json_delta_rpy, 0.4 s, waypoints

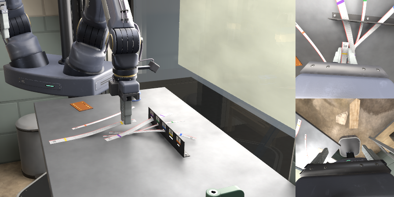R 439 75 1106, 0 0 -100, 0 -100 0, 110. L 399 518 886, 0 0 -100, 71 70 0, 19. Camera 1235 972 1294, -85 -39 -34, -42 91 0

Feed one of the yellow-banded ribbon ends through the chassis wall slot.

{"right": {"position": {"x": 0.1, "y": 0.1, "z": -0.1}, "rotation": {"roll": 0.0, "pitch": -0.1, "yaw": 0.0}}, "left": {"position": {"x": 31.0, "y": 41.5, "z": 6.3}, "rotation": {"roll": 0.0, "pitch": 0.1, "yaw": -0.1}, "grip": 0.13}}
